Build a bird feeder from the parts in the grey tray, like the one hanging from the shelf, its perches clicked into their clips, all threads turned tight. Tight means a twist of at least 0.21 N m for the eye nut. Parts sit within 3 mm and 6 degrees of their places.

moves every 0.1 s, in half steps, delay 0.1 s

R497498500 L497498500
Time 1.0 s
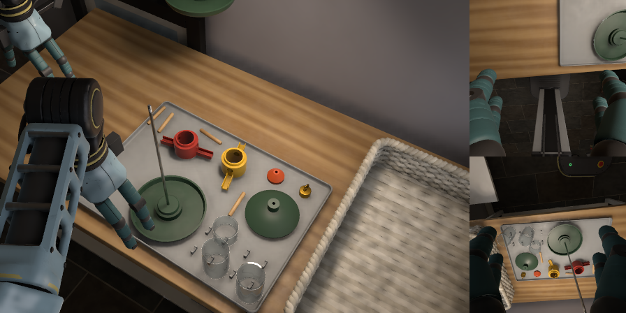C554 R455655337500600500419500559112t519434631i519566631m481566631r481434631e447609261 L410662416500600500580500440112t519566631i519434631m481434631r481566631e334618420

L487496502506512495500
L472494509515530486500
L446492521522552476500
L419490536524570469500
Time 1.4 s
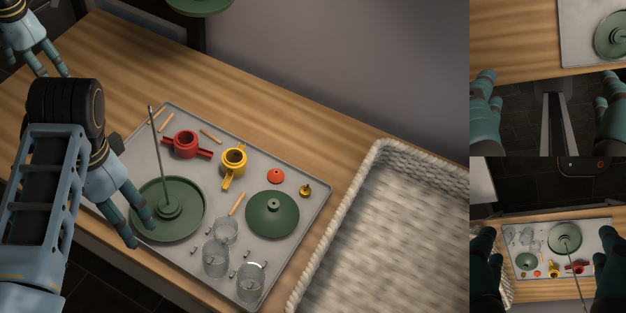C554 R455655337500600500419500559112t519434631i519566631m481566631r481434631e447609261 L408662417504600505573500432112t519566631i519434631m481434631r481566631e331618421

L401496548523578467500
L392506560519580465500
L392522567515578466500
L393538574510574467500
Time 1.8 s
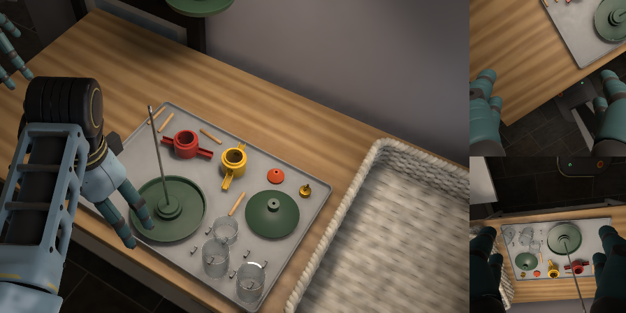C554 R455655337500600500419500559112t519434631i519566631m481566631r481434631e447609261 L392661425529595510536499407112t519566631i519434631m481434631r481566631e306622429

L393554577506568468500
L392566580503560468500
L389574579502546466500
L387580579498532464500
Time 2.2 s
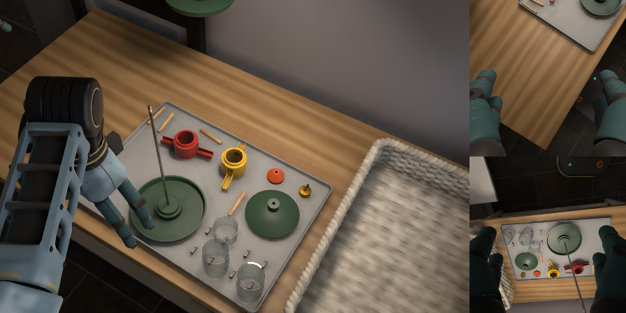C554 R455655337500600500419500559112t519434631i519566631m481566631r481434631e447609261 L375671438549587498496499400112t519566631i519434631m481434631r481566631e277638427

L385582573498516461500
L386582569497504460500
L401572555495502461500
L425556540495506464500
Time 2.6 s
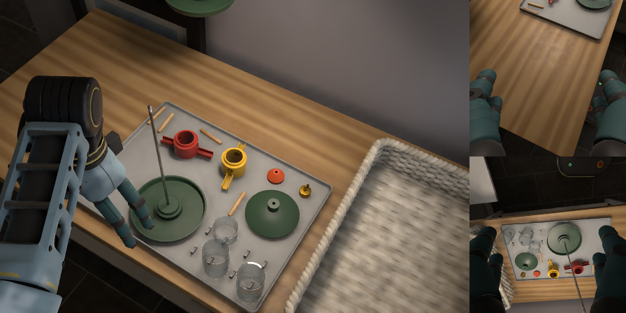C554 R454655337500600500419500559112t519434631i519566631m481566631r481434631e447609262 L356685451568573490486499401112t519566631i519434631m481434631r481566631e258647414

L454534525497506472500
L478516514
L492504503501502494500
L499500498
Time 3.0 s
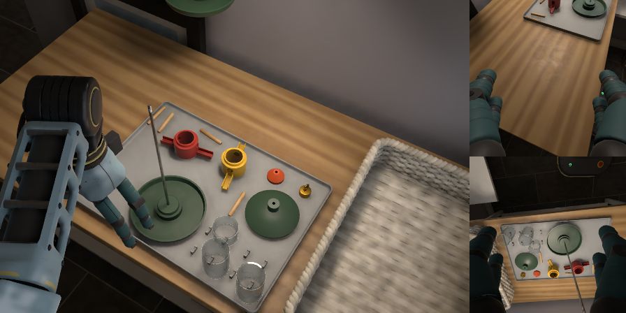C554 R454655337500600500419500559112t519434631i519566631m481566631r481434631e447609262 L348690456578562487484500401112t519566631i519434631m481434631r481566631e252648408

hold
hold
B500499500
B502495501
B505486502
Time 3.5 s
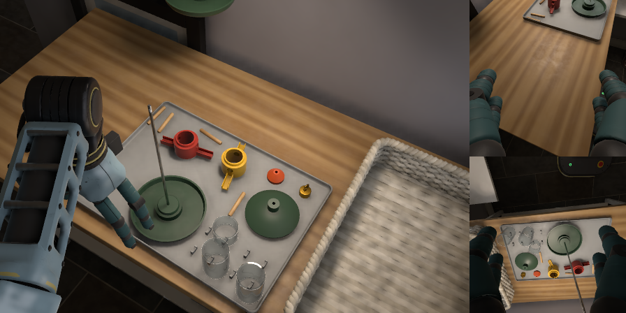C554 R454655337500600500419500559112t519434631i519566631m481566631r481434631e447609262 L348690455578561487483500401112t519566631i519434631m481434631r481566631e252648408

B509476502
B512466503
B515458504
B518451506
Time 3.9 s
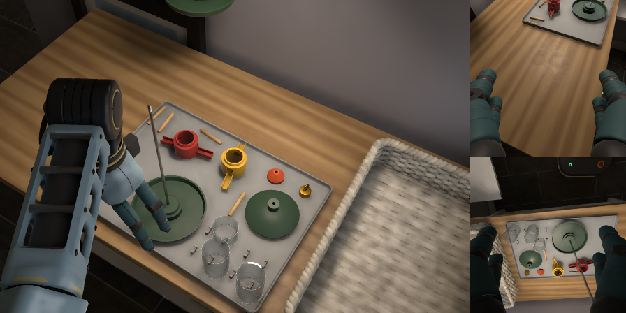C554 R463654335501600500419500559112t519434631i519566631m481566631r481434631e457609259 L356691453578561487484500401112t519566631i519434631m481434631r481566631e261648405

B520446506
R499500498 B521441507
B523438507
B524436507
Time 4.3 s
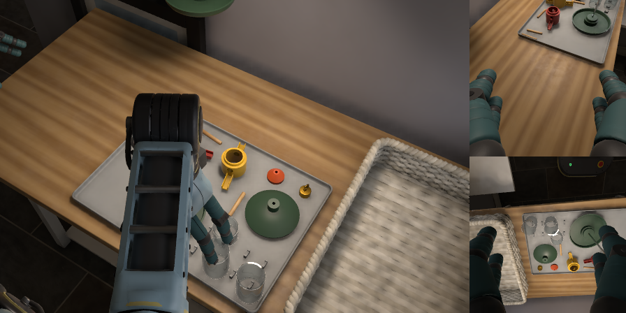C554 R486655331500600500418500557112t519434631i519566631m481566631r481434631e481609255 L377690446578561489486500401112t519566631i519434631m481434631r481566631e283648396

B523435507
B523436507
B522439506
B521444506
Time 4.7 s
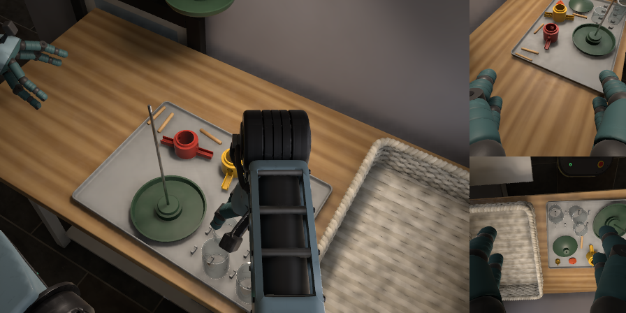C554 R515655325500600500417500555112t519434631i519566631m481566631r481434631e511609249 L403690438578562490488500401112t519566631i519434631m481434631r481566631e310648386

B519449506
B516455505
B513462504
B510471503
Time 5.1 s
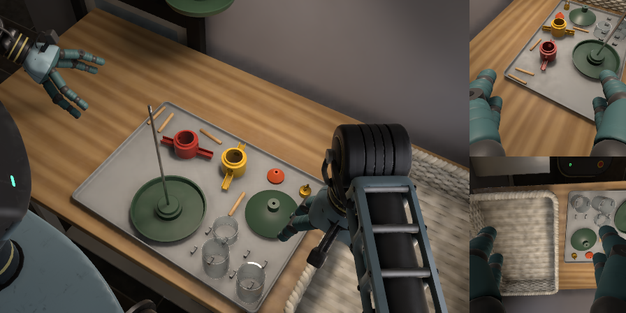C554 R538655321500600500416500554112t519434631i519566631m481566631r481434631e535609245 L425690432578562492489500401112t519566631i519434631m481434631r481566631e331648379

B507481502
B504490501
hold
hold
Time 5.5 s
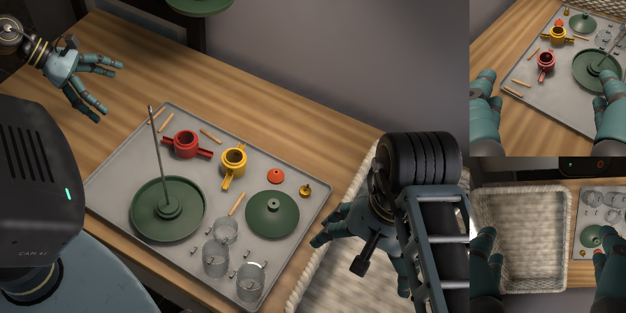C554 R548655319500600500416500554112t519434631i519566631m481566631r481434631e544609243 L433690430578562492490500400112t519566631i519434631m481434631r481566631e340648376

hold
hold
hold
L527496489501512512500t500493500i500507500m500507500r500493500
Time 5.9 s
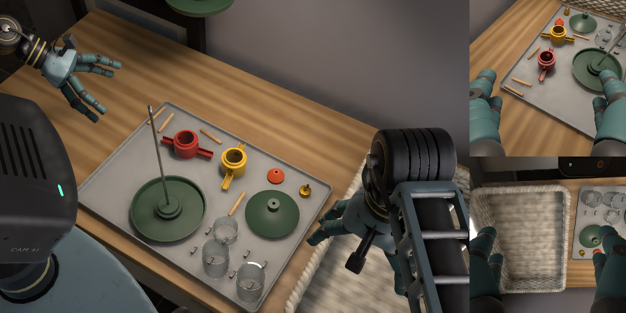C554 R546655320500600500416500553112t519434631i519566631m481566631r481434631e544609244 L432690430579561492490500400112t519566631i519434631m481434631r481566631e340648376

L553496480504526522500t500488500i500512500m500512500r500488500
L593500470507538532500t500488500i500512500m500512500r500488500
L622508462509544536500t500489500i500511500m500511500r500489500
L643520459512548536500t500489500i500511500m500511500r500489500
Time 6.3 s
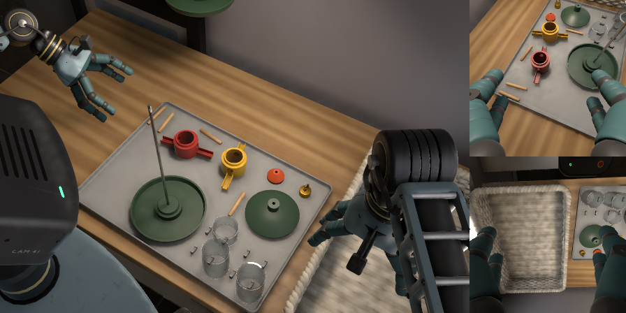C554 R547655320500600500416500554112t519434631i519566631m481566631r481434631e544609244 L440690427570569484478500402095t519555631i519444631m481444631r481556631e346648383

L645534460515550533500t500499500i500501500m500501500r500499500e649492597
L643546464519552531500t500491500i500515500m500515500r500485500e665494581
L641554468522554529500t500496500i500504500m500504500r500496500e678496563
L641558471523554527500e691500540
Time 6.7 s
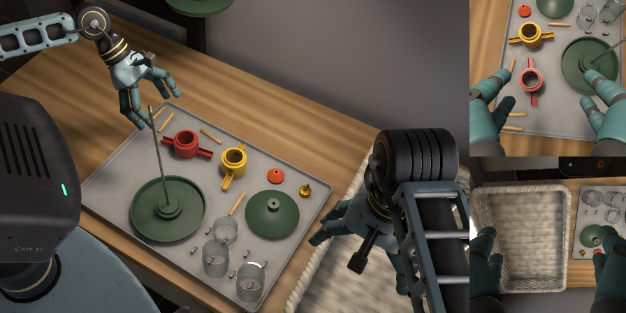C554 R547655320500600500416500553112t519434631i519566631m481566631r481434631e545609243 L464696421547583472450499413080t519548631i519452632m481452632r481548632e370648400

L644556471525552526500t500493499i500510499m500510499r500490499e697500518
L642552472525548523500t500500499i500500499m500500499r500500499e696502494
L635548473529544521500t500501500
L605546476525538516500
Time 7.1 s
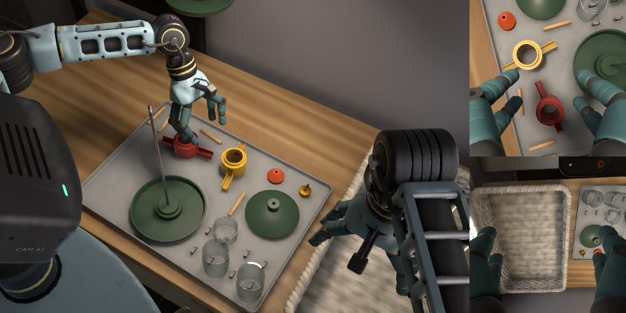C554 R547655320500600500416500554112t519434631i519566631m481566631r481434631e544609243 L488706416524593472425499433063t519540631i519461631m481461631r481539631e404648405

L570542480522532513500i500497500m500497500r500503500
L533530487515520506500
hold
hold
